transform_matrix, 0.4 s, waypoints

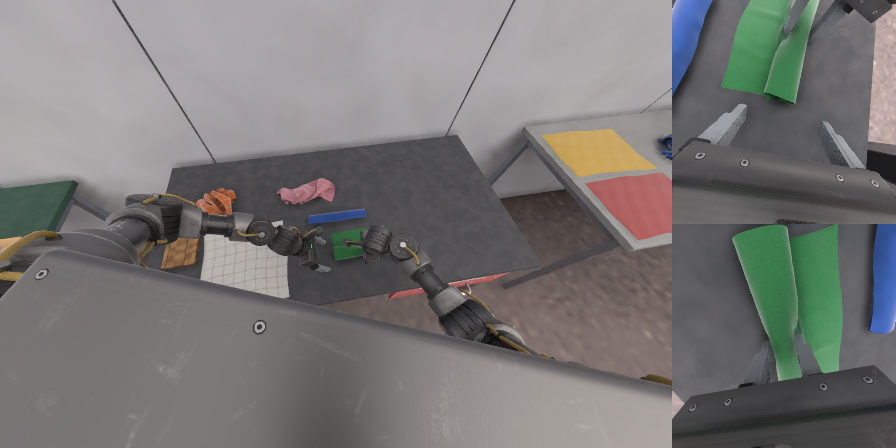R 473 -24 829, 25 10 -96, 90 34 27, 31. L 415 121 843, 22 -53 -82, -93 -38 0, 100. Base. Head 12 60. Camera 117 14 1623, 49 10 -87, 21 -98 0
right matrix: -0.351 0.901 0.254 0.473 0.937 0.337 0.096 -0.024 0.001 0.272 -0.962 0.829; gripper: 0.031
left matrix: 0.313 -0.925 0.215 0.415 -0.760 -0.380 -0.528 0.121 0.570 0.001 -0.822 0.843; gripper: 0.100
base: 0.000 0.000 0.000
head: 0.210 1.048

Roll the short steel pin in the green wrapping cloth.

right matrix: -0.351 0.936 0.039 0.481 0.936 0.351 0.009 -0.021 -0.005 0.039 -0.999 0.832; gripper: 0.024
left matrix: 0.312 -0.925 0.216 0.415 -0.760 -0.379 -0.528 0.121 0.570 0.001 -0.822 0.844
